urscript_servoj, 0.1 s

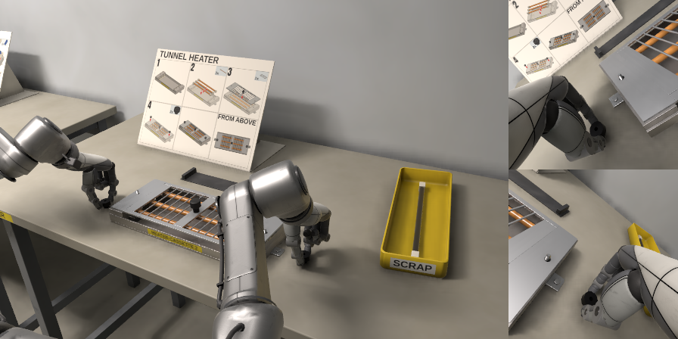R joints 29 85 -18 111 70 -70 37, 615 -510 15, 0 0 -100, 100 -6 0, 9, tips 16 32 134, 17 67 135, 7 47 75, -11 44 67. L joints 121 44 -116 123 63 -54 111, 610 15 14, 0 0 -100, -100 6 0, 9, tips 16 -32 134, 17 -67 135, 7 -47 77, -11 -43 68. Torso joints 526. Base. Camera -97 -836 605, 76 46 -46, 48 -87 -6
servoj([0.5063, 1.4815, -0.3122, 1.9420, 1.2134, -1.2179, 0.6517]) # right
rq_move(234) # right
set_thumb([0.016, 0.032, 0.134]) # right
set_index([0.017, 0.067, 0.135]) # right
set_middle([0.007, 0.047, 0.075]) # right
set_ring([-0.011, 0.044, 0.067]) # right
servoj([2.1116, 0.7749, -2.0270, 2.1454, 1.1004, -0.9475, 1.9441]) # left
rq_move(233) # left
set_thumb([0.016, -0.032, 0.134]) # left
set_index([0.017, -0.067, 0.135]) # left
set_middle([0.007, -0.047, 0.077]) # left
set_ring([-0.011, -0.043, 0.068]) # left
set_torso([0.526])
set_base([0.000, 0.000, 0.0000])

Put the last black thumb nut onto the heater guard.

servoj([0.5050, 1.4833, -0.3107, 1.9451, 1.2141, -1.2182, 0.6539]) # right
rq_move(255) # right
set_thumb([0.017, 0.049, 0.129]) # right
set_index([0.020, 0.051, 0.130]) # right
set_middle([0.007, 0.047, 0.072]) # right
set_ring([-0.011, 0.044, 0.064]) # right
servoj([2.1137, 0.7742, -2.0254, 2.1445, 1.1042, -0.9479, 1.9425]) # left
rq_move(255) # left
set_thumb([0.017, -0.046, 0.130]) # left
set_index([0.019, -0.054, 0.131]) # left
set_middle([0.007, -0.047, 0.074]) # left
set_ring([-0.011, -0.043, 0.066]) # left
set_base([0.000, 0.000, 0.0001])
